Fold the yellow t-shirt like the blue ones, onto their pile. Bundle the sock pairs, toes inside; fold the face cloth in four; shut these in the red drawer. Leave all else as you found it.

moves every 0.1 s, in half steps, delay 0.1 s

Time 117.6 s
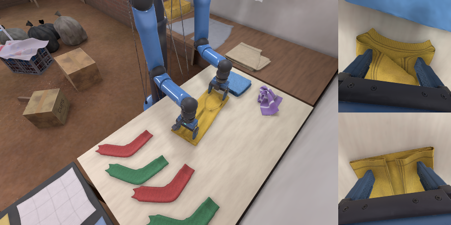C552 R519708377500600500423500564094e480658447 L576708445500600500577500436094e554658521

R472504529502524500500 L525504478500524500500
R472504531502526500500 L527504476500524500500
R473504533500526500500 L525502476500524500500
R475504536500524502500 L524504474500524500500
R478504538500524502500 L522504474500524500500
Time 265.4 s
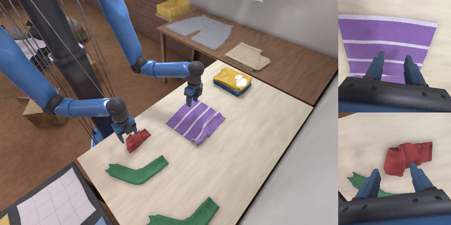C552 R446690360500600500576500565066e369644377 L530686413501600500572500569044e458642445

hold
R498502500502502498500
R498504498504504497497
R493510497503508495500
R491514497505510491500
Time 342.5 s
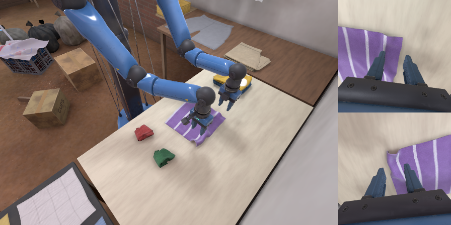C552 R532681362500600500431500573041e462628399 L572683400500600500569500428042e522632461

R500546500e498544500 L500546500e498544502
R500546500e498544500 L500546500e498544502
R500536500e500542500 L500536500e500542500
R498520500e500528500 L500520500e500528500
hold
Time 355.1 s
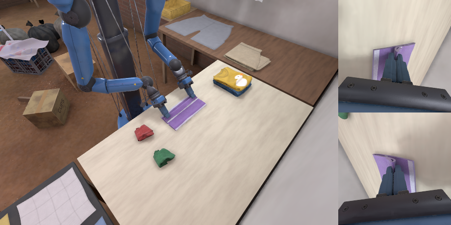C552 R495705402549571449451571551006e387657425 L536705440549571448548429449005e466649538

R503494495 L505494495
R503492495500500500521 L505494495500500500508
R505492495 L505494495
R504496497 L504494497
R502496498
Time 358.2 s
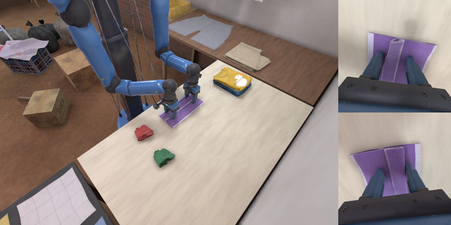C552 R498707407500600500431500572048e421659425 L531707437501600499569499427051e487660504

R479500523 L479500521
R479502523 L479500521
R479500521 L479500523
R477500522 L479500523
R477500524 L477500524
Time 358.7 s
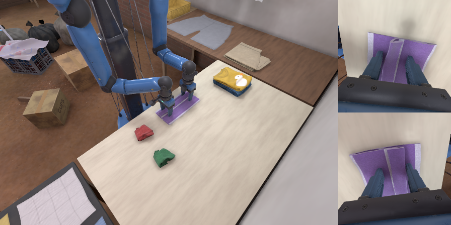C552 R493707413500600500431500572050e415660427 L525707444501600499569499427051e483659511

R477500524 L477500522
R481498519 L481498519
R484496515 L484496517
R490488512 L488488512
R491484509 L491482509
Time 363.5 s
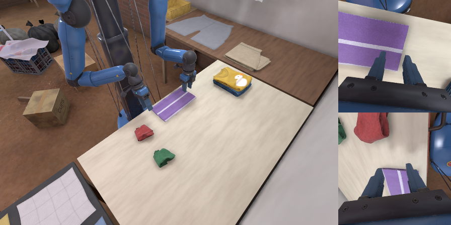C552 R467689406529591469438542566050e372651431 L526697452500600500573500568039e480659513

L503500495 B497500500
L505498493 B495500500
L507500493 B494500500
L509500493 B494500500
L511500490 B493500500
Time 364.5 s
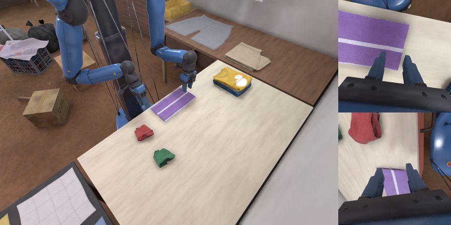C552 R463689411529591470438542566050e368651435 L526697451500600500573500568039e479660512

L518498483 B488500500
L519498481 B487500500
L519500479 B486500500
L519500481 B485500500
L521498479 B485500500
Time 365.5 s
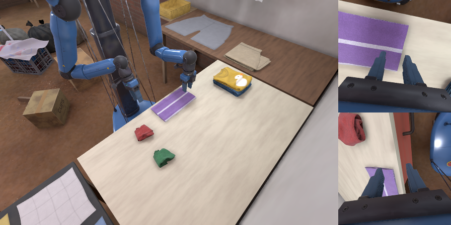C552 R452689422529591470437542566050e357651447 L526697452500600500573500568039e478659511

L523498476 B483500501
L523498476 B483500501
L523500476 B484500500
L523500476 B484500500
L523500476 B484500500
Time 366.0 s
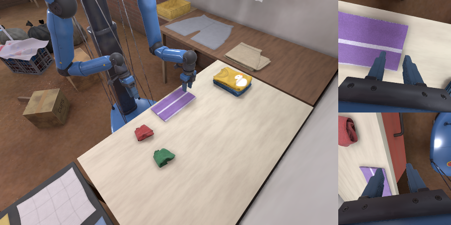C552 R445689430529591470437542566050e349651455 L526697452500600500573500568039e477658511

L523500478 B484500500
L521498479 B484500500
L521498479 B485500500
L519500481 B485500500
L519500481 B486500500
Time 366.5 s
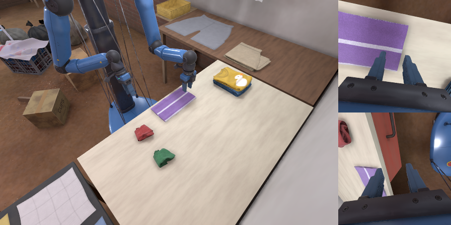C552 R439689436529591470437542566050e344651460 L526697452500600500573500568039e477656511

L519500481 B486500500
L517498481 B487500500
L515498481 B488500501
L516500483 B489500501
L516500485 B489500500
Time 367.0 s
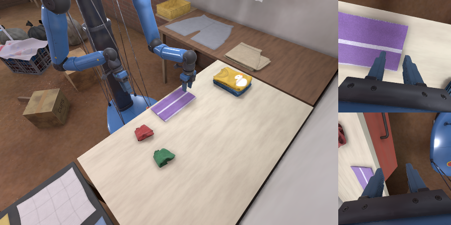C552 R434689441529591470437542566050e339651465 L526696452500600500573500569039e476654512

L514498486 B490500500
L510500488 B492500500
L510500488 B493500500
L511500490 B493500500
L509500493 B494500500
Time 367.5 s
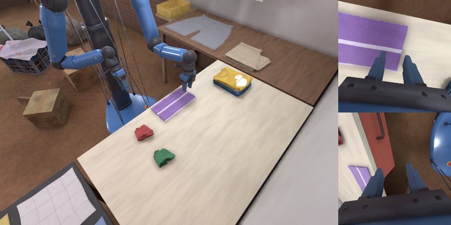C552 R430689445529591470437542566050e335651469 L526697452500600500573500569039e475652512

L507500493 B495500500
L505498493 B496500500
hold
B499500500
L502502500
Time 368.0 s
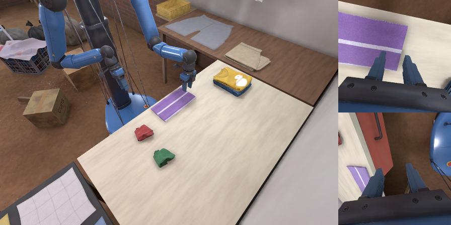C552 R429689447529591470437542566050e334651471 L526696452500600500573500569039e475651512

hold
L500498500
hold
hold
hold
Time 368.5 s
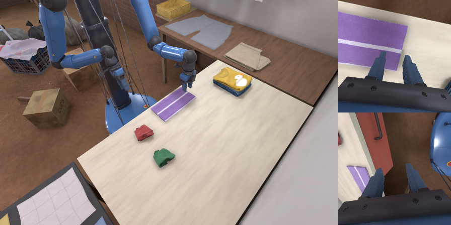C552 R429689447529591470437542566050e334651471 L526697452500600500573500569039e475651512

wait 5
L500504500
L498508498
L495514497
L495520495500500500497
L495526495500500500497
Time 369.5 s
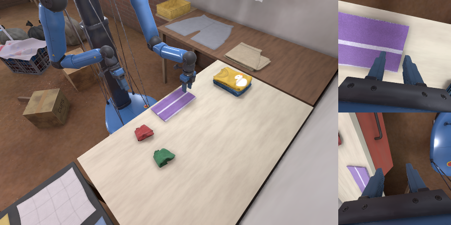C552 R429689447529591470437542566050e334651471 L526698452500600500573500569039e475651512

L495530497500500500497
L498528498
L500524500
L500518500
L500510500
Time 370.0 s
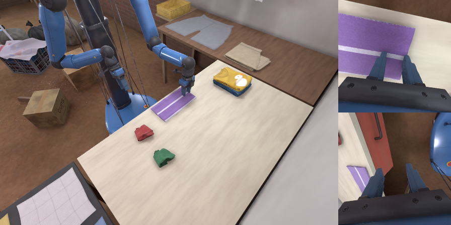C552 R429689447529591470437542566050e334651471 L525706451500600500573500569036e474651512

hold
L500504500
hold
hold
L498504498500500500492
L495504497500500500490
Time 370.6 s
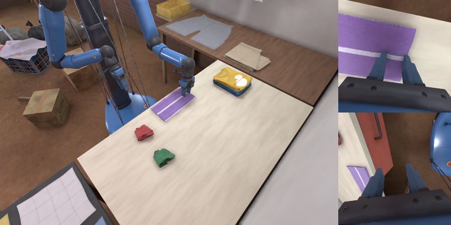C552 R429689447529591470437542566050e334651471 L525707451500600500573500569036e474651512

L495504495500500500490
L493504495
L493504495500500500490
L493504495500500500490
L495504497500500500494
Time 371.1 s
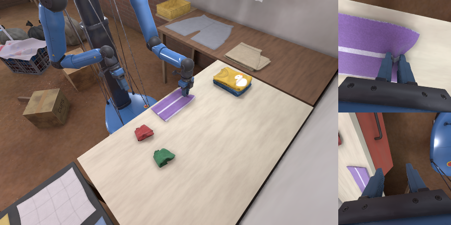C552 R429689447529591470437542566050e334651471 L524707449500600500573500569016e474651512

L493504497
L495504497
hold
hold
L498504500500500502494
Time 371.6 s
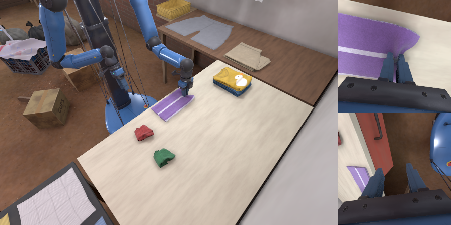C552 R429689447529591470437542566050e334651471 L523707449500600500573500569012e474651512

L498504500500500502494
L498504500
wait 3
L498496500502500500500
L496486499504500497500
L495470495503500495500
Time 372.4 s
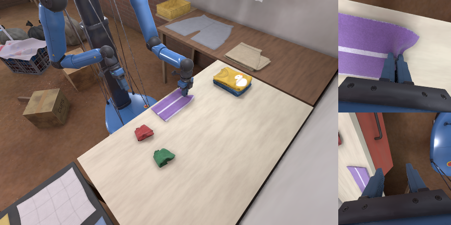C552 R429689447529591470437542566050e334651471 L523707449500600500573500569009e474651511

L491456491505500493500
L481448483509500491500
L474446476509500491500
L469450468509500493500
L464456463509500493500
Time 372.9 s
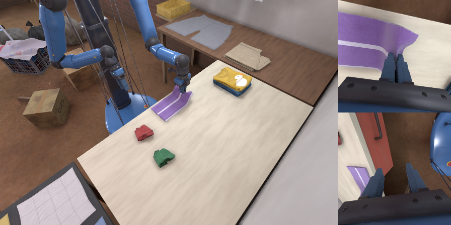C552 R429689447529591470437542566050e334651471 L519695445507600506572491569009e472650508

L459466460509500491500
L457474458509500491500
L453484459509500493500
L453492457509500493500
L453498455509500493500
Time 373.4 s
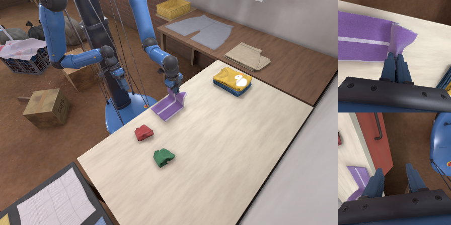C552 R429689447529591470437542566050e334651471 L507686434515598514571479567008e468646498

L453506455507500493500
L455516456507500491500
L457526460509500491500
L462538465509500491500
L469546470509502491500
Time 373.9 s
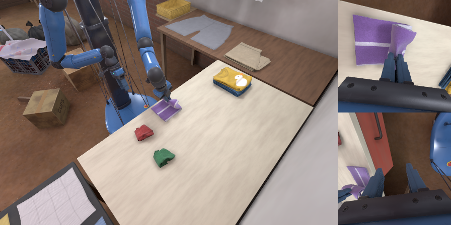C552 R429689447529591470437542566050e334651471 L494690422523595522569468565008e463639486

L479548479507502491500
L488544488505500493500
L493532493505500495500
L497520496
hold
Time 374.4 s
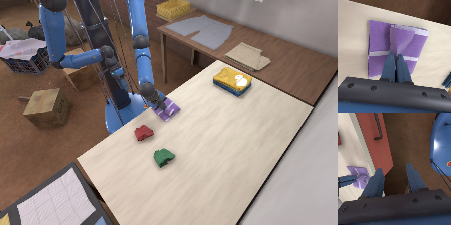C552 R429689447529591470437542566050e334651471 L489702416530591529566458562008e459631477

L500504502
hold
L500502502
hold
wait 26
L500500500498500500500
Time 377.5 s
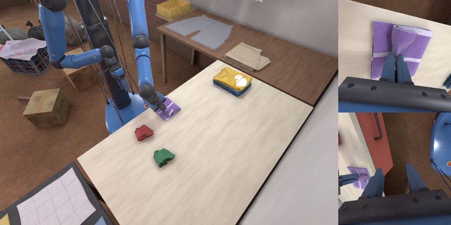C552 R429689447529591470437542566050e334651471 L489703416530591529566458562008e459630476

L497502496496500503515
L493502493493500507500
L491500491490500512528
L491500491488500514500
L490500489486500514514
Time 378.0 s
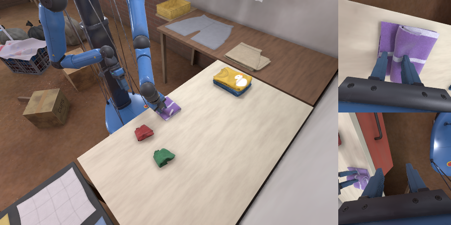C552 R429689447529591470437542566050e334651471 L486703415523595522569469565036e460634479

L490500489486500514500
L491500491488500512504
L493498495491500509500
L498498498495500507500
L500500500
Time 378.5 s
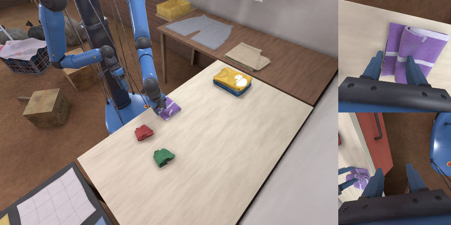C552 R429689447529591470437542566050e334651471 L485703413513598513572482567050e461637483

hold
hold
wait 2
L495500495498500502500
L490498489495500505500
L481498483493500507500
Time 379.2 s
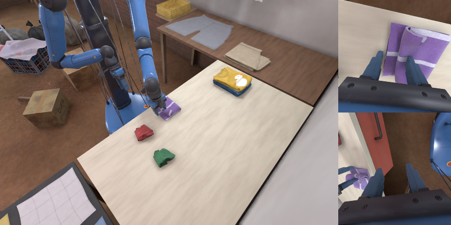C552 R429689447529591470437542566050e334651471 L484703412511599511572484568050e461637483

L474498478491500509500
L469496470489500510500
L465494467489498510500
L469488470491500507500
L479480479495500507500
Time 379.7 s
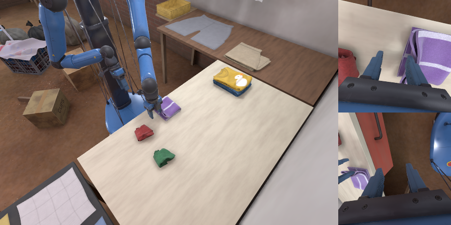C552 R429689447529591470437542566050e334651471 L475701404503600502573497569050e460635481

L486482488497500505500
L493486493496500503500
hold
hold
hold
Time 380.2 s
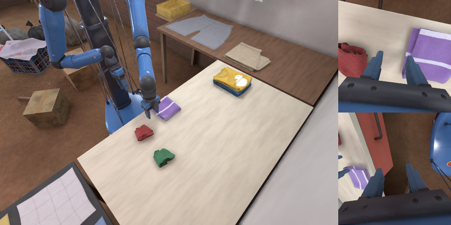C552 R429689447529591470437542566050e334651471 L473698402500600500573500569050e460635481

hold
R497506492498500498500
R491514483495500497497
R485526468493500493500
R482536452488500488500
R483546442485500484500
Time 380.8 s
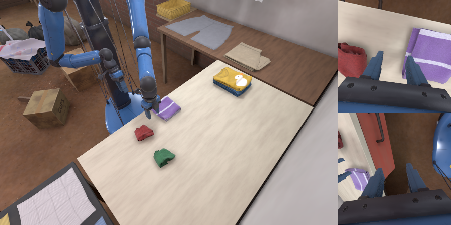C552 R427694441533588466439547564050e328648477 L473698402500600500573500569050e460635481

R484554436483500484493
R490556435481502485500
R496558436483502484497
R502560437486500488500
R507560438488500490500
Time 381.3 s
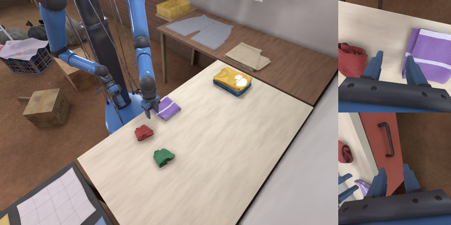C552 R424709424544577454447564556037e334647494 L473698402500600500573500569050e460635481

R512556444493500493500
R513548451493500495500
R511534466495500495500
R507520481497500496497
R503508491
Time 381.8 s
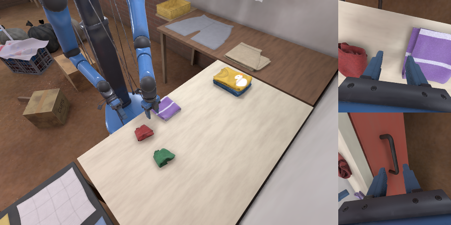C552 R427722412549571449451570552037e345652494 L473698402500600500573500569050e460635481

hold
hold
hold
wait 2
R502504498
R505510495500500500496
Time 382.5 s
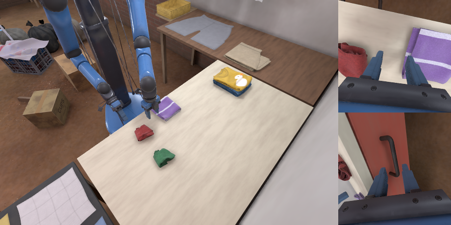C552 R427723410549571449452571551034e347652494 L473698402500600500573500569050e460635481

R510518488
R514526484500500500493
R519530477
R521532477
R519530479
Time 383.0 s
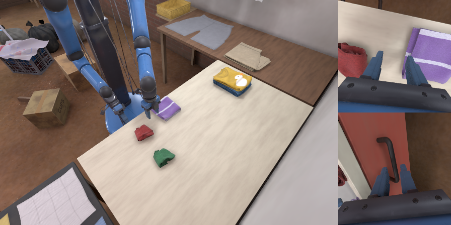C552 R430729407549571449452571551027e351655489 L473698402500600500573500569050e460635481

R517526481
R512518488
R507510493
hold
hold
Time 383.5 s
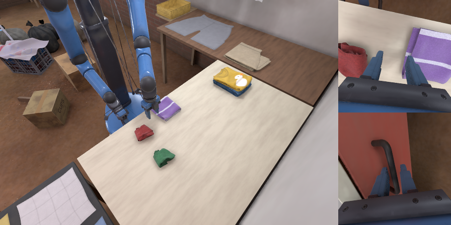C552 R434735402549570449452571551027e357657484 L473698402500600500573500569050e460635481

R500500502
hold
R500500500
R500500500500500500473
hold
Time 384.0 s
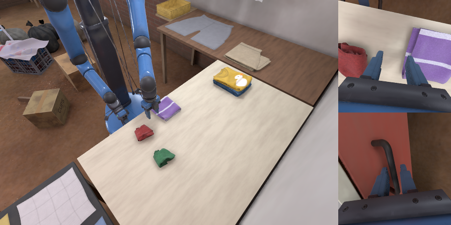C552 R434735402549571449452571551027e357657484 L473698402500600500573500569050e460635481

hold
hold
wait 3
R496500503
R493500507
R486500514
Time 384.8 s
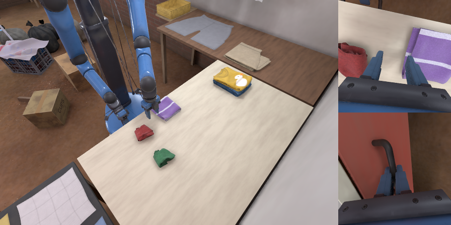C552 R435735402549570449451571551012e357657484 L473698402500600500573500569050e460635481

R483500519
R481500519
R481500519
R486500514
R491500509
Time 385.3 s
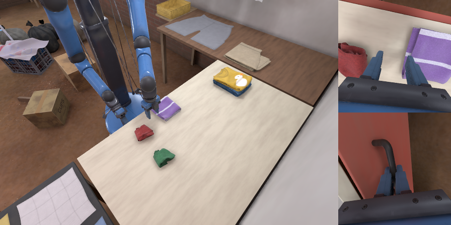C552 R430735406549570449451571551012e353656487 L473698402500600500573500569050e460635481

hold
hold
hold
R495500505502502500500
R490500512502502502500
